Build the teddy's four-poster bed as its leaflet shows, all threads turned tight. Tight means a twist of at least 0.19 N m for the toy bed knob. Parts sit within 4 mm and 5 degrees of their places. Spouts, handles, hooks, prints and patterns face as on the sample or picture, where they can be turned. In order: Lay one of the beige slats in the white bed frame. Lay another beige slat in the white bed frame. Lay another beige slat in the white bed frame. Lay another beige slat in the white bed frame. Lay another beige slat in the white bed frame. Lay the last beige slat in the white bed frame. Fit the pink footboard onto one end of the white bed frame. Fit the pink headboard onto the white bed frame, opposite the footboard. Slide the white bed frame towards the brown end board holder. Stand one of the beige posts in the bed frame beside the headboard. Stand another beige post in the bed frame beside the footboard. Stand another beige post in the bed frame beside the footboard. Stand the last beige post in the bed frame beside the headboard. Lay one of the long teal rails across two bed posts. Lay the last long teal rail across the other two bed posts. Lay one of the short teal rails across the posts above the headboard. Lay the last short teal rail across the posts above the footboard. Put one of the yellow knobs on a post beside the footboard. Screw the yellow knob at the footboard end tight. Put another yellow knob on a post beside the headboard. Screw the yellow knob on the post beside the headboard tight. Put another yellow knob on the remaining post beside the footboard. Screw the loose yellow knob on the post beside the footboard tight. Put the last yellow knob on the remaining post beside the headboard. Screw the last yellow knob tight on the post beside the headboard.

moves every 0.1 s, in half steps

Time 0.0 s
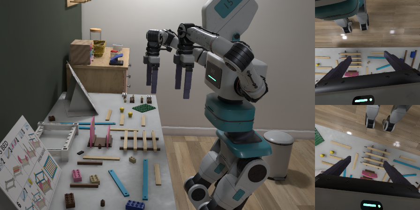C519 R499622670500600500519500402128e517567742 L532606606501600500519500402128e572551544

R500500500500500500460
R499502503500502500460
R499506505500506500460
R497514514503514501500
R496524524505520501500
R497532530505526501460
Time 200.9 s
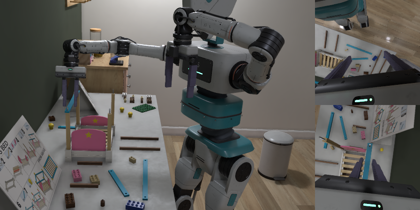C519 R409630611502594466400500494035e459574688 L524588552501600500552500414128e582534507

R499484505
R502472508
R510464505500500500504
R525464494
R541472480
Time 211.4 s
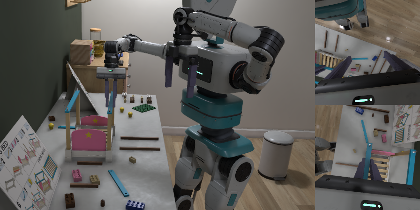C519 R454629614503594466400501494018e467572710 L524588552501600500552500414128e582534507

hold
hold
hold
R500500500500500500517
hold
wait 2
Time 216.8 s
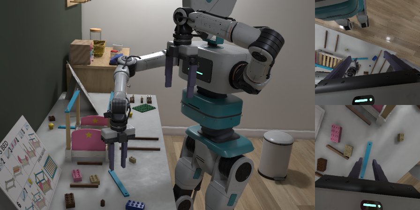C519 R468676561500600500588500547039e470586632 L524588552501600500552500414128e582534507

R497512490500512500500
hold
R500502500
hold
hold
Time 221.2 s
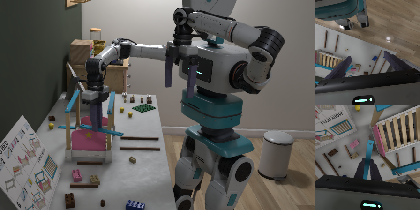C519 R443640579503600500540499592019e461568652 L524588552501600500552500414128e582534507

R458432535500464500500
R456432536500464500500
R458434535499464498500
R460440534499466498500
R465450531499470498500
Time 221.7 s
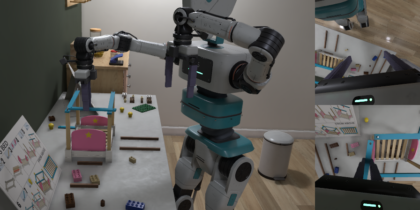C519 R432622589505600500507500600019e461562656 L524588552501600500552500414128e582534507

R471470522500476500500
R482490516500484500500
R491504508500492500500
R495510503
hold
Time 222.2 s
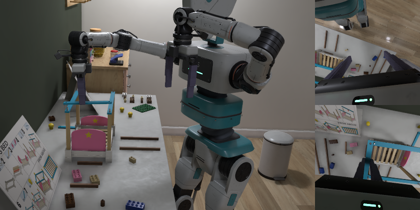C519 R427619593505600500494500600019e461561657 L524588552501600500552500414128e582534507

hold
hold
hold
R500500500500498500500
hold
hold
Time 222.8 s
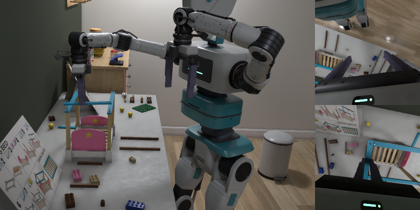C519 R427619593505600500493500600019e461561657 L524588552501600500552500414128e582534507

R500504504
R500508512
R501512521
R500514523
R500514516502500499500
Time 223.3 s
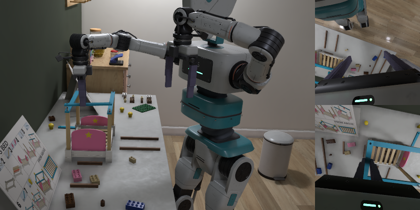C519 R427622597505600500493500600019e460562662 L524588552501600500552500414128e582534507

R500512507
R501510502
R500510500
R500508500
R500508500
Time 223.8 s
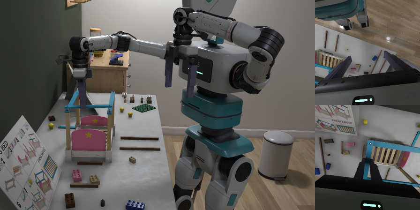C519 R427624597505600501493500600019e460563662 L524588552501600500552500414128e582534507

R500506500
R500506500
R500508500
R501508502
R501508502499500503500
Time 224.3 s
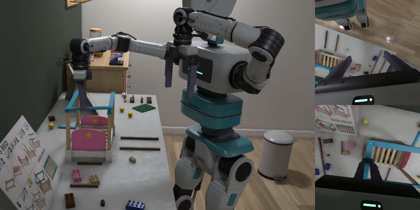C519 R428626597505600501493500600019e459564663 L524588552501600500552500414128e582534507

R500508500499500505500
R500508500500500507500
R499506498
R499504498499500503500
R500504500
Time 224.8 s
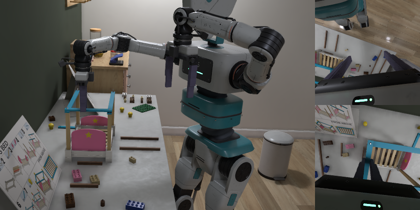C519 R427628597500600500493500600019e459564665 L524588552501600500552500414128e582534507

hold
hold
R500502500502500499517
hold
hold
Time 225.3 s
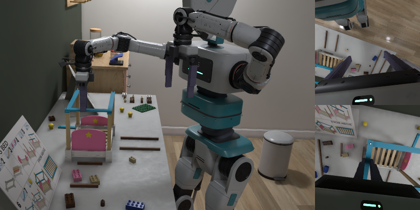C519 R427628597500600501493499600019e459564665 L524588552501600500552500414128e582534507

hold
R500502500
hold
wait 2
R500494500
R500488500
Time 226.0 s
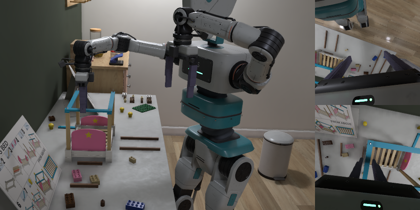C519 R427628597500600501493499600036e459564665 L524588552501600500552500414128e582534507

R500478500
R500470500500500500491
R500466500
R500466500
R500476500
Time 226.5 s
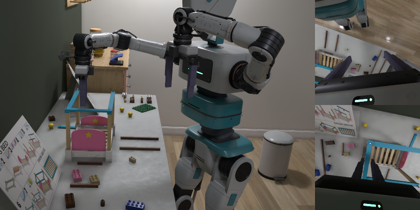C519 R427621597500600500493500600027e460561664 L524588552501600500552500414128e582534507

R500486500
hold
R500498500
hold
hold
B500500496
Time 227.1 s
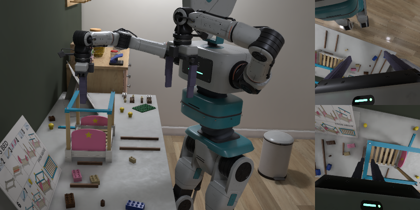C519 R427618597500600501493499600027e460560664 L523588552501600500552500414128e582534507

B500500486
R500500500 B500500472
R499500503 B500500458
R498500504 B500500447
L499500503 B500500437
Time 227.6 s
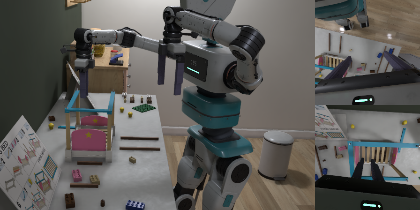C519 R424618619500600501508499600027e465560678 L513588560501600500539500408128e568534507

L498500501 B500500431
R501500502 L498500501 B500500428
B500500428
B500500431
B500500438
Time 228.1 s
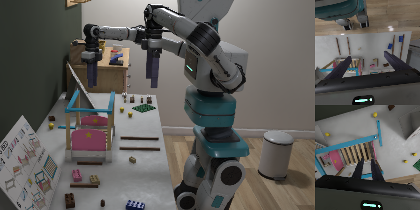C519 R428618660500600500534500594027e482560706 L497588580501600500513500401128e536534514

B500500448
B500500460
R501500497 B500500473
B500500487
R498500497 L501500497
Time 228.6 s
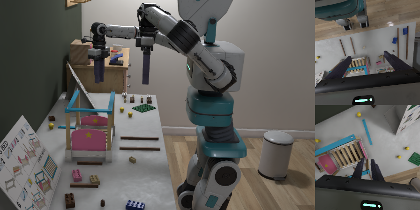C519 R432618676500600500544500590027e494560718 L492588589501600500502500400128e521534521

R498500497
hold
hold
hold
hold
R494510501501498502500
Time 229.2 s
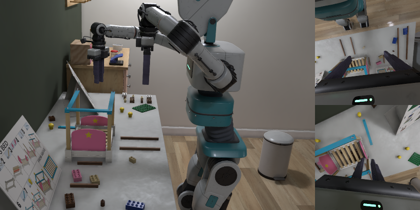C519 R432618676500600500544499590027e493560717 L493588588501600500502500400128e521534520

R489522505501494506500
R477544509503490512500
R466564514504486519500
R457580517505482523500
R451588520504480526500
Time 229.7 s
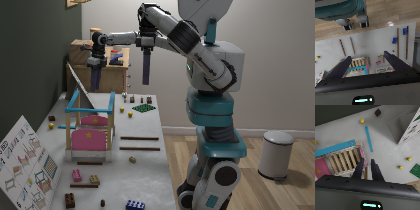C519 R424632678487599503534502594027e494566721 L493588588501600500502500400128e521534520

R450592518505480527500
R450592518505480527500
R449590517505480527500
R449590517505478527500
R449590517506478529500
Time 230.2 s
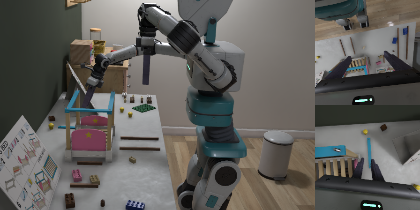C519 R411657683463593503514503599027e495579725 L493588588501600500502500400128e521534520

R452588517505480527500
R457580517504482526500
R462568514503484524500
R473548509503488517500e500526493
R483528506502494511500
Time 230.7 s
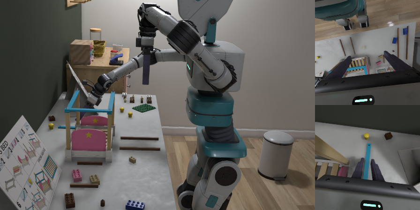C519 R401677687445583499498500600027e496590725 L492588589501600500502500400128e521534520

R491510501
hold
R498498501500500500500
hold
hold
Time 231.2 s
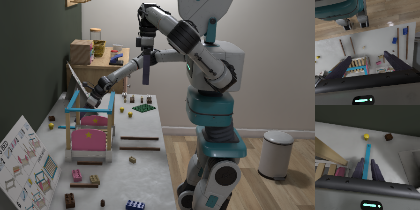C519 R399678687443582498497500600027e496591724 L493588588501600500502500400128e521534520

hold
R497504499
R493510500
R487518498
R482524501
R481526500
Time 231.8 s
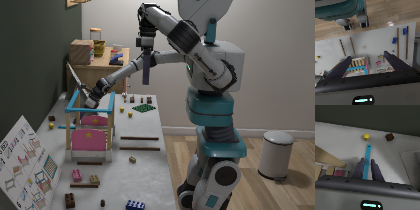C519 R397682687443582498497500600027e495594721 L493588588501600500502500400128e521534520

R484524500
R486520499
R488518500
R490512499
R495508499
